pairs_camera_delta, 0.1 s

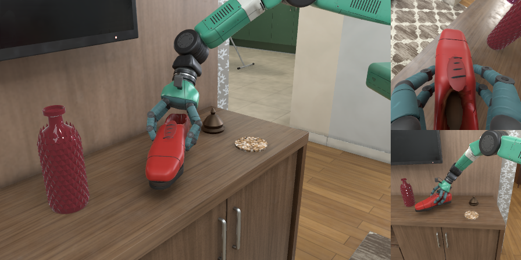R -60 25 900, -20 94 -28, -98 -19 7, 63, tips 18 -42 147, 18 37 146, -18 35 146, -18 -41 147. Camera 1231, -2 -92 -39

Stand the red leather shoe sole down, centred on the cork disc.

position x=+28 y=-37 z=+5 rotation rx=-0.4 ry=+4.4 rz=+1.5 grip=-15 thumb thumb_x=+0 thumb_y=+18 thumb_z=-3 index index_x=+0 index_y=-27 index_z=-7 middle middle_x=+0 middle_y=-26 middle_z=-7 ring ring_x=+0 ring_y=+33 ring_z=-8
